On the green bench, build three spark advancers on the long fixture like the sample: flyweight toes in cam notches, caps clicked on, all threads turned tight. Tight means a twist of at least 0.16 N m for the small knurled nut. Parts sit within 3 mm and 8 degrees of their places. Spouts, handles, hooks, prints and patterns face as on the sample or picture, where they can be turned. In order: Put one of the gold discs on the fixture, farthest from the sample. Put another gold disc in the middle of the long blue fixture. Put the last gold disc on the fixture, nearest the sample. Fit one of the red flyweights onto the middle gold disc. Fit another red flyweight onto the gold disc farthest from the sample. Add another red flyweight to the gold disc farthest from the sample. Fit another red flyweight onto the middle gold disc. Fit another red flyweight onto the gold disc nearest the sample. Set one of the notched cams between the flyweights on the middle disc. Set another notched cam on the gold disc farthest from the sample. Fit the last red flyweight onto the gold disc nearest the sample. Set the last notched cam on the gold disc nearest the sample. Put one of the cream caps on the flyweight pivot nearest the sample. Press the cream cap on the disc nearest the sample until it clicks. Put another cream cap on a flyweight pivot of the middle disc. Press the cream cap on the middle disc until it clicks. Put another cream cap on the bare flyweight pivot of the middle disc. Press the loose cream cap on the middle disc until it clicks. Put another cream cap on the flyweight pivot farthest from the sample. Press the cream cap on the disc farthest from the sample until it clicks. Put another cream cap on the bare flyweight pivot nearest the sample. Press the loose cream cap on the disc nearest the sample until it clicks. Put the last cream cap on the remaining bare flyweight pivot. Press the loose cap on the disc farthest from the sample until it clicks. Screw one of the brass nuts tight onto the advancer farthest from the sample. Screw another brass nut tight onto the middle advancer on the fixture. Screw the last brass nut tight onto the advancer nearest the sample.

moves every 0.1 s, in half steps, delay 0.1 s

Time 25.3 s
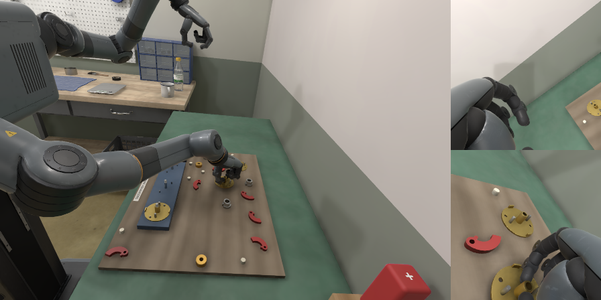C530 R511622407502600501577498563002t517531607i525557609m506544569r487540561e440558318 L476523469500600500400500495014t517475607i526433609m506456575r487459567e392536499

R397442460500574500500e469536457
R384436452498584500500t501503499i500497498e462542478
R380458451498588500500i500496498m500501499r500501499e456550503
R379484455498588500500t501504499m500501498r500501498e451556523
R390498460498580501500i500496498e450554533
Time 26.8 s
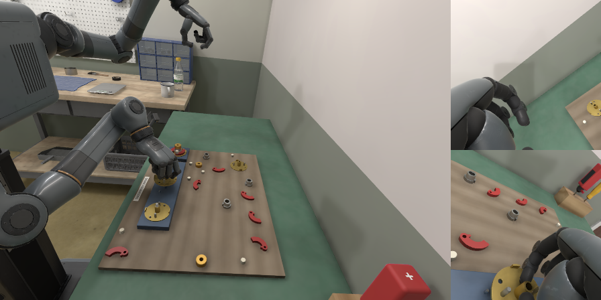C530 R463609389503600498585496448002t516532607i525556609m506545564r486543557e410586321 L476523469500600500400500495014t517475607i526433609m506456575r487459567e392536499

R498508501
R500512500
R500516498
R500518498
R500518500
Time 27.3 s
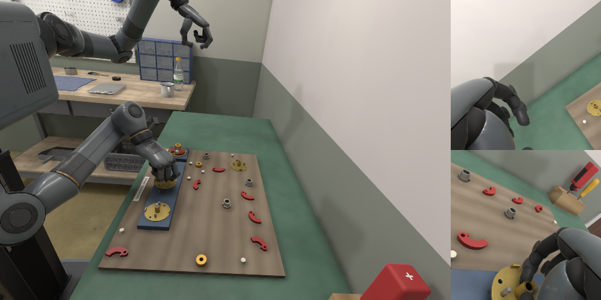C530 R463613389507600497583492445002t516532607i525556609m506545564r486543557e407587322 L476523469500600500400500495014t517475607i526433609m506456575r487459567e392536499

R500520500
R499522498
R500508498
hold
hold
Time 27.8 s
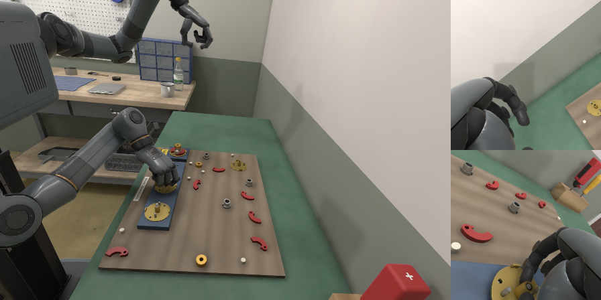C530 R463617389507600497583492445002t516531607i525556609m506545564r486543557e406588322 L476523469500600500400500495014t517475607i526433609m506456575r487459567e392536499

hold
hold
R500502500
R500506500498502500500
R500510500498502501500
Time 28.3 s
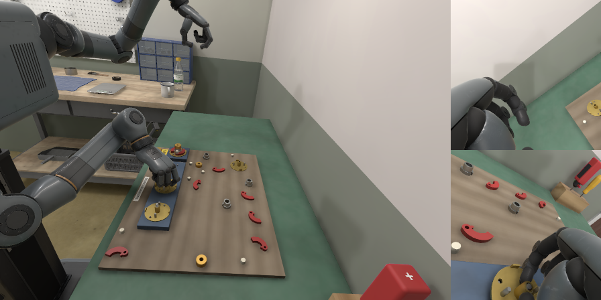C530 R463617389507600496583492445002t516531607i525556609m506545564r486543557e406588322 L476523469500600500400500495014t517475607i526433609m506456575r487459567e392536499

R500510500
R500508500
hold
hold
Rt502503499i500497498 L500518500
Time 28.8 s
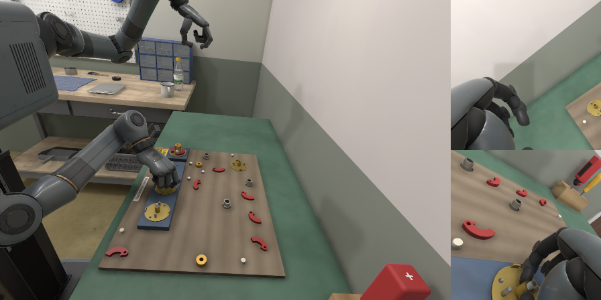C530 R463619389506600496583492445002t516531607i525556609m506545564r486543557e406588322 L475523469500600500400500495014t517475607i526433609m506456575r487459567e392536499

Rt500501500i500499500 L502540499
Rt500499500i500501500 L510572494500504500500
R500498500t500498500i500501500 L519598488500508500500
R500492500t500498500i500502500 L537612476500514500500
R502482500t500497500i500503500 L554614464500520498500
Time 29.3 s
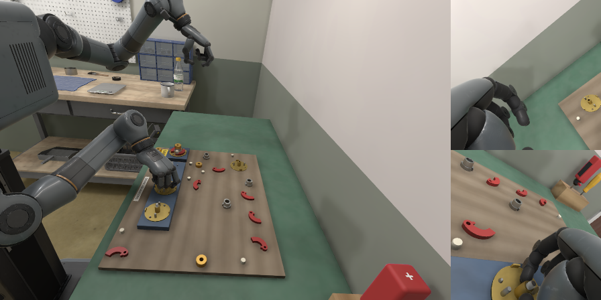C530 R463619389506600495583492445005t516530607i525557609m506545564r486543557e406588322 L479541467500600499400500500014t517475607i526433609m506456575r487459567e387544498

R502468499t500494501i501510500m500499503r500499502 L564614458500524498500
R504454491500494500500t501496500i501508499m500500506r500499505 L568612457500526498500
R515438467500480502500t501499500m500499507r500499505 L568612457499526498500
R528432439501464502500t501502500i500501500m500500506r500499506e523486417 L569612455499526498500
R542452405503444505500m500500505r500499505e513476367 L569612454500526498500
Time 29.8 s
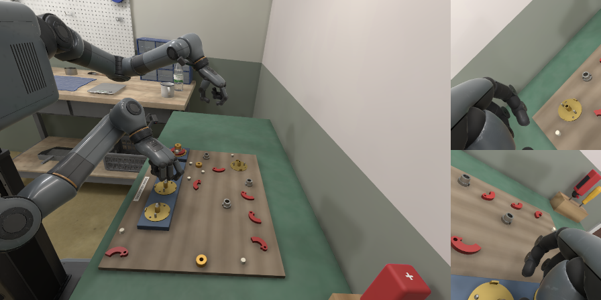C530 R465606384506600496588493454013t517525607i526566609m506544571r487542562e408587319 L497572456500600499403501523014t517475607i526433609m506456575r487459567e392554493

R553474381502430507500t500501500r500499504e489462332 L571612454501526496500
R555490372500424506500e469442327 L571608454499526496500
R552496377500424506500e463426344 L568600457499526498500
R541498401501438504500e468428383 L567590461500524498500
R531498427500454502500 L567578463501524496500
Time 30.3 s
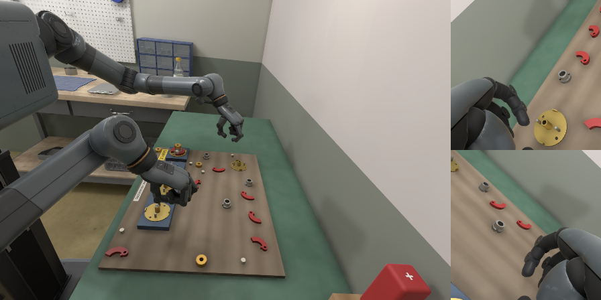C530 R478601353501600500598499518012t517527608i526566609m506544575r487540566e404574278 L515602443501600498411501546014t517475607i526433609m506456575r487459567e406562481

R518500459500474502500 L557560469499520496500
R508500484 L543546476499514498500
R501500496500498500500 L522530487500508498500
L507516498
L500506500
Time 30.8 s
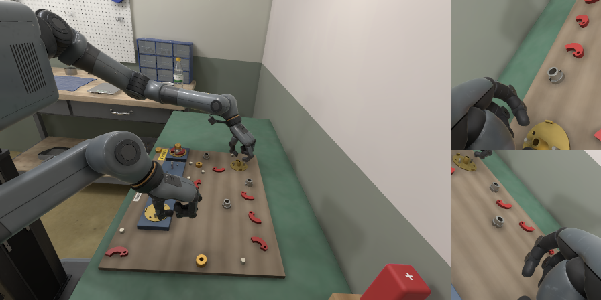C530 R481601345500600500594500535012t517527608i526566609m506544575r487540566e401565267 L527615436502600498419503558014t517475607i526433609m506456575r487459567e419563468

L500502500
hold
hold
L500510500t500497500i500503500
L500522498t500495500i500505500
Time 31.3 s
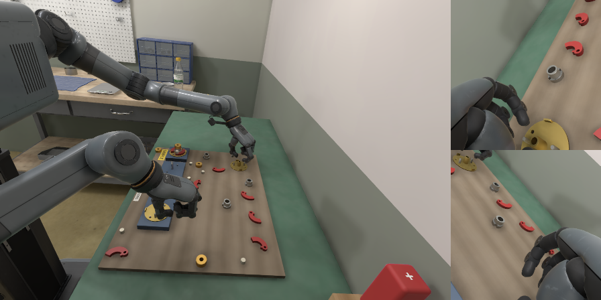C530 R481601345500600500594500535012t517527608i526566609m506544575r487540566e401565267 L527616436503600498419503558014t517475607i526433609m506456575r487459567e419563468

L499526498
L500522500i500505500
L500516500i500505500
L500508500t500498500i500505500
L500504500t500498500i500505500
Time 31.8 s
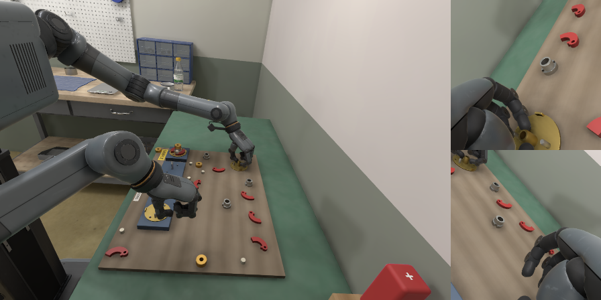C530 R481601345500600500594500534012t517527608i526566609m506544575r487540566e401565267 L527622436502600498419503558005t517470608i525441609m506456575r487459567e420564466

Lt500497500i500499500
Lt500500499i500501499m500500499r500500499
Lt501498498i500503498m500500498r500500498
L500500500m500500497r500500497
Lt500498499i500503499m500500497r500500497
L498498500t500498500m500500497r500500497
L492490498500496500500m500500497r500500497
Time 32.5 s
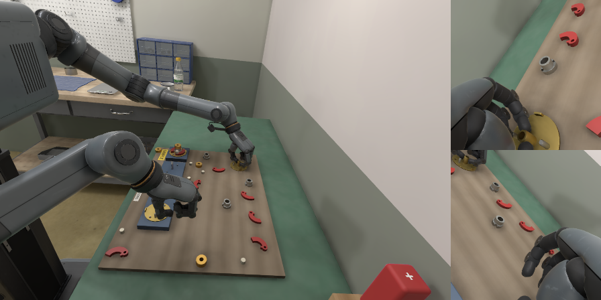C530 R481601345500600500594500534012t517527608i526566609m506544575r487540566e401565267 L527623436502600498419503558003t517469607i525443608m506456572r487459564e420564466

L479482495500486500500m500500497
L448468485500468502500
L414454472500448502500t501497499i500503499r500499499
R498498500 L389442464500432500500t501496499i500504499m500500499r500499498
L374438460500422500500m500500498
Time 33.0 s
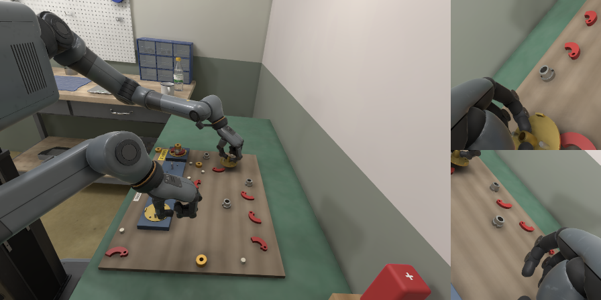C530 R481601345500600500594500534012t517527608i526566609m506544575r487540566e401565267 L513615432502600499405502531003t517469607i525443609m506456569r487459561e408570472

L368458459500416500500t501496498i500504498m500500497r500500498
L368484459502414500500t501495498i500505497r500499498
L370498459501416502500m500499498r500499498
L374500460500420502500m500499498r500499498
L395500465501432502500
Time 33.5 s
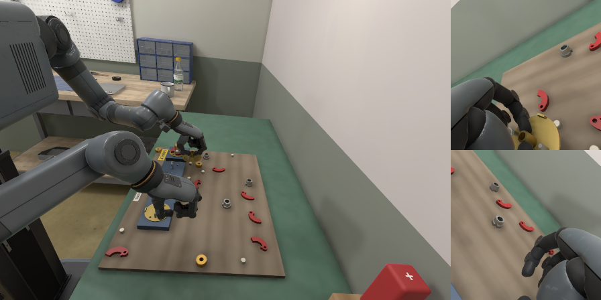C530 R481601345500600500594500534012t517527608i526566609m506544575r487540566e401565267 L477607423503600500411503454002t517468607i525444609m506456565r486457558e384585463

L422500472501450502500
L457504483501472502500
L483508494
hold
hold
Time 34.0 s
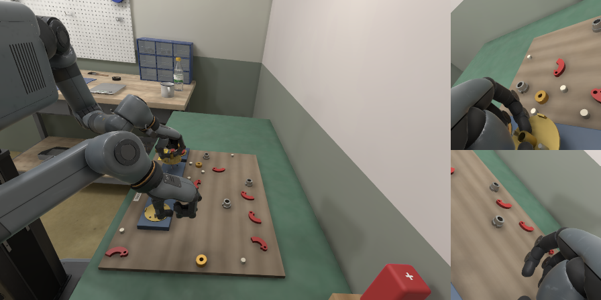C530 R481601345500600500594500534012t517527608i526566609m506544575r487540566e401565267 L462608418502600502430503428002t517468607i525444609m506455564r486457557e376591452

L500500498500500502500
hold
L500502500
L500506500502496499500
L502510500503494497500
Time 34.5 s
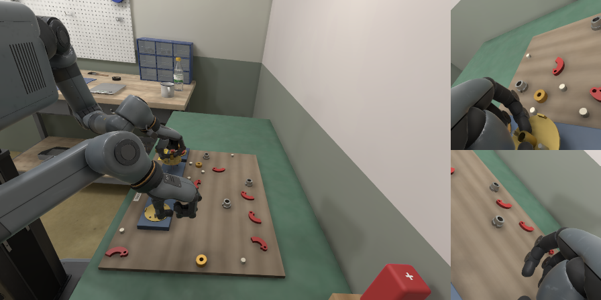C530 R481601345500600500594500534012t517527608i526566609m506544575r487540566e401565267 L462609418502600502431502428002t517468607i525444609m506455564r486457557e377591452

L502510500
L500510500500498498500
L500512500
L500514500
L498516500
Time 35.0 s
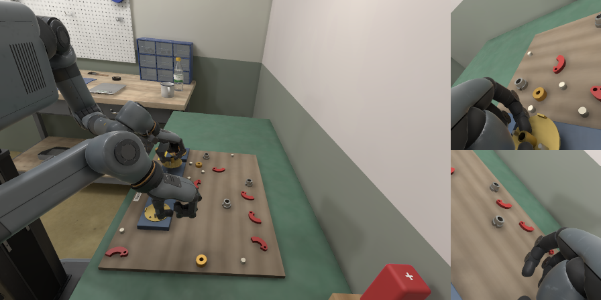C530 R481601345500600500594500534012t517527608i526566609m506544575r487540566e401565267 L463612418504600503433505426002t517468607i525444609m506455564r486457557e376591451

L498518500
L500518500
L500516500
hold
hold
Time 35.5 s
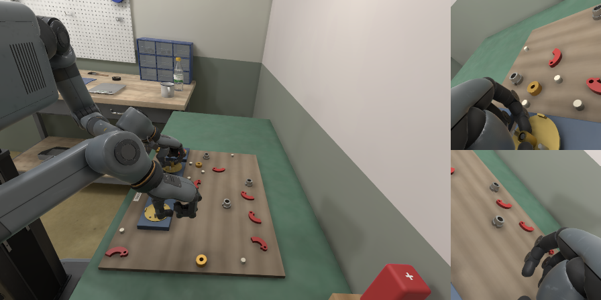C530 R481601345500600500594500534012t517527608i526566609m506544575r487540566e401565267 L463617418503600503433505426002t517468607i525444609m506455564r486457557e374591452

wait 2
L500500500
L500504500500496500500
L500508500502494500500
L500510500502494500500
L500500500500500500500
